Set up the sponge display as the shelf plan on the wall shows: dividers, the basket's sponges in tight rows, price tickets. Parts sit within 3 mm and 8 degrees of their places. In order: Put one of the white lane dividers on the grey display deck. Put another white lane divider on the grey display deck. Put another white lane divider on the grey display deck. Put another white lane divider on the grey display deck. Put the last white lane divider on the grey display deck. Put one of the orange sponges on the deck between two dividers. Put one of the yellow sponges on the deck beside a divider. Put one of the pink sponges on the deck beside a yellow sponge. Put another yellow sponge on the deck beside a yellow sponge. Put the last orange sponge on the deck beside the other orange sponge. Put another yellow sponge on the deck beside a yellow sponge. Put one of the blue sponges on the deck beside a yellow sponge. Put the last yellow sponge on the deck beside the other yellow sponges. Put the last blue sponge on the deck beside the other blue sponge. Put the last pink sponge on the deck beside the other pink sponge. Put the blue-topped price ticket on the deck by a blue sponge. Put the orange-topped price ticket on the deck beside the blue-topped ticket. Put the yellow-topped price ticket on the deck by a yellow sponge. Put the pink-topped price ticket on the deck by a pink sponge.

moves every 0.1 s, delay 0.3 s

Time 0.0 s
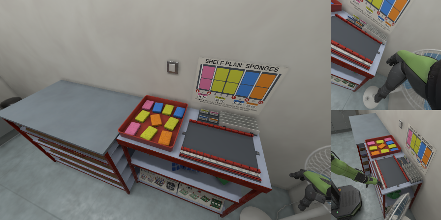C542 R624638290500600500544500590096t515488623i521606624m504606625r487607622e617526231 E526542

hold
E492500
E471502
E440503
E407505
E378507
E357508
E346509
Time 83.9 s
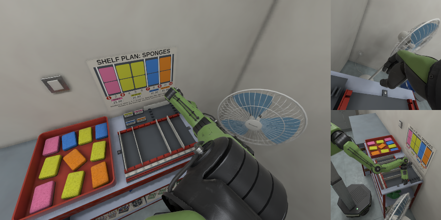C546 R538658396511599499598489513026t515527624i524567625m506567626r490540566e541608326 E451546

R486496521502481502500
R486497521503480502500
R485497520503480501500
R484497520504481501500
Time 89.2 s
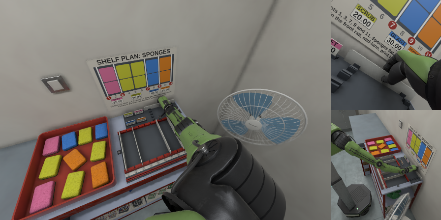C546 R488670432477578558469437572006t515538625i524557626m507561625r490540566e521610327 E451546

R499499501t503527487i497484493m499488494
R500495501500500500500i497486494r500500497
R500491501500499500500r500500497
R501487499500499501500m500493497
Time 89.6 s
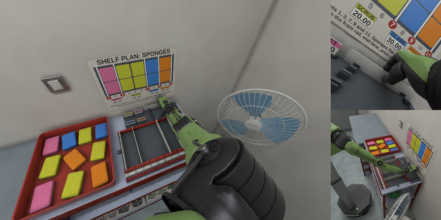C546 R488671432478578559470437572001t516540624i524555625m506556623r490540564e519609328 E451546

R502485497500499502500r500500497
R502486495499498502500m500492497
R502489493r500501497
R501493495
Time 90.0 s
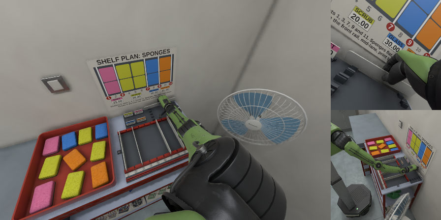C546 R488667432476578558469438572000t515541623i524553625m505556623r490540561e525612326 E451546

hold
Rt503525488m500491496r500501499
hold
R500498499t503523490i497489496m500493497r500501499
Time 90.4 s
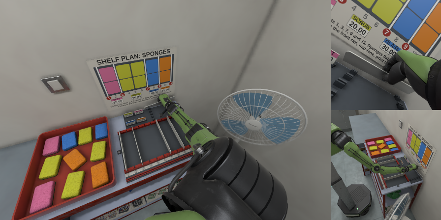C546 R489664430475579556469438572000t515541623i524553625m505555623r490541558e533614323 E451546

R501490497t503520491i497491496m500494497r499501499
R503481495499500499500t502518493i498492497m500495498
R503475493t502517493i498493497m500496498
R502476492499500499500t502516494
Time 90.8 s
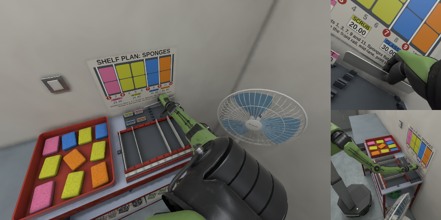C546 R489663430474579556469438572000t515541623i524553625m506555623r490542557e533614322 E451546

R501485494t502515494i499494498m499497499
Rt502514495
hold
Rt502513495
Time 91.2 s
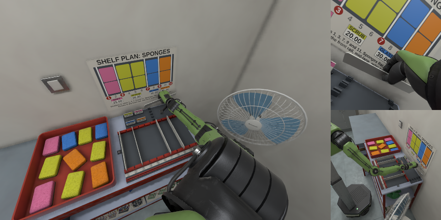C546 R490654427476580555468440573000t515541624i523553625m506556623r489543556e542614320 E451546

R500499500i498495498
R504498500498502501500
R508496500495505501500
R514495499492509501500
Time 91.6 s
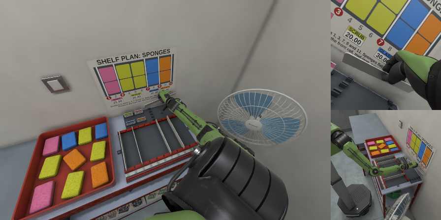C546 R490653427476580555468440573000t515541624i524553625m506556624r489543556e544613320 E451546

R518493497490513502500
R520493494489515502500
R520493492490516502500
R519495490491516502500
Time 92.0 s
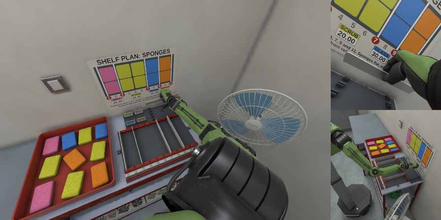C546 R494652426479584551476446580000t515541624i523554625m506556624r489543556e547612320 E451546

R518496489491517503500
R518498486492517503500
R518498485493517502500
R518499483493518502500
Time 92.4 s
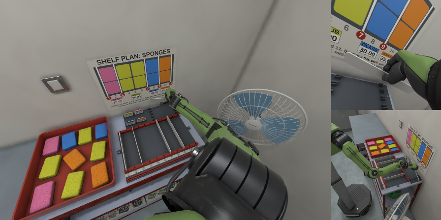C546 R502650423486589543495456590000t515541624i523554625m506556624r489543556e553609320 E451546

R517498482494518502500
R517498482494518501500
R518498482495519501500
R518499481496519501500
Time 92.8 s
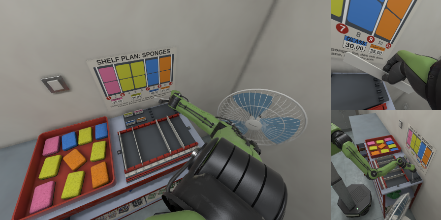C546 R511649416493593535524468592000t515541624i523554625m506556624r489543556e557607320 E451546

R518498480497519501500
R517498479497519501500
R516499478497519501500
R514501476498519501500
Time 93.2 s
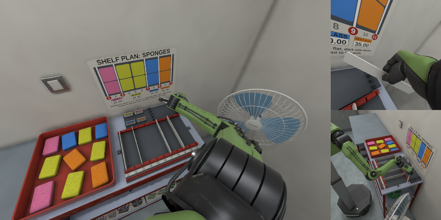C546 R519649408500595530548474584000t515541624i523554625m506556624r489543556e560606319 E451546

R513502475498519502500
R512504473499519502500
R510506472499519502500
R509508470499519502500
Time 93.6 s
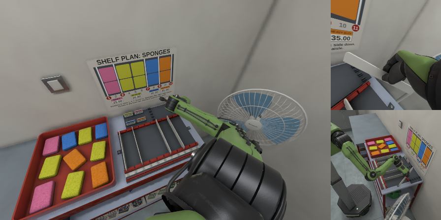C546 R526648398505596526570477568000t515541624i523554625m506556624r489543556e561607318 E451546

R507509470499519502500
R506511473498518501500
R505514478495516500500
R502520489491512499500
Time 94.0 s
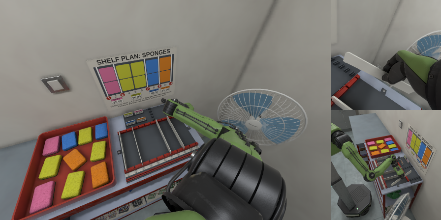C546 R530651388509597524585480549000t515541624i523554625m506556624r489543556e561609315 E451546

R500523498488508499500
R499519502490504500500
R499513501494501500500
R500506500
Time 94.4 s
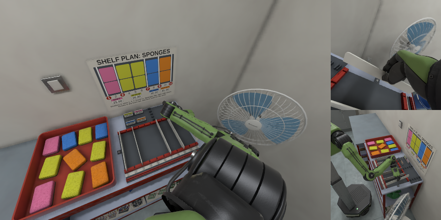C546 R532658378513598513594484529000t515541624i523554625m506556624r489543556e556614313 E451546

R500503500499500500500
R500501500
R500501500
hold
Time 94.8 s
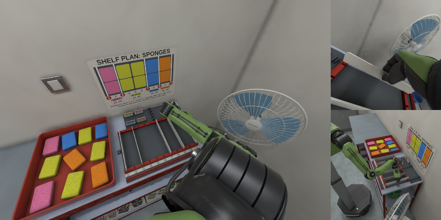C546 R532663378513599504595486528000t515541624i523554625m506556624r489543556e551616314 E451546

hold
hold
hold
R500502500
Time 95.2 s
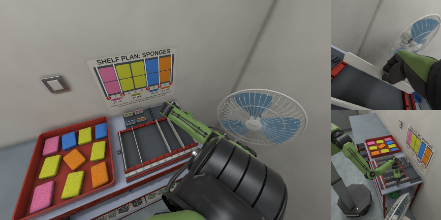C546 R532664378513599504595486528000t515541624i523554625m506556624r489543556e551616314 E451546

R500504501
R501505501500499500500
R501504501
R500503500500499500500
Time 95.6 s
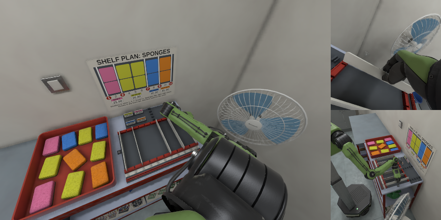C546 R532664379513599504595486528000t515541624i523554625m506556624r489543556e551616314 E451546

R499503500
R500504500500500501500
R500505500
R500504500
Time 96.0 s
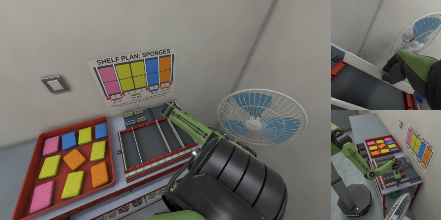C546 R532666379512599504595487529000t515541624i523554625m506556624r489543556e551616313 E451546

R500503500
hold
hold
hold
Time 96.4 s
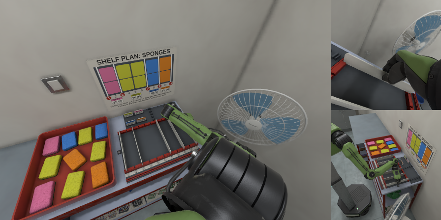C546 R532668379512599504595488529000t515541624i523554625m506556624r489543556e550617313 E451546

R500501500
R500502500
R500503500
R500503500500500500500
R500503500
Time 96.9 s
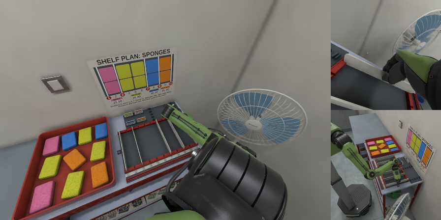C546 R532668379511599504595488529000t515541624i523554625m506556624r489543556e550617313 E451546

R500503500
R500503500500500500500t502511496i500495498m500496498
hold
hold
R500502500
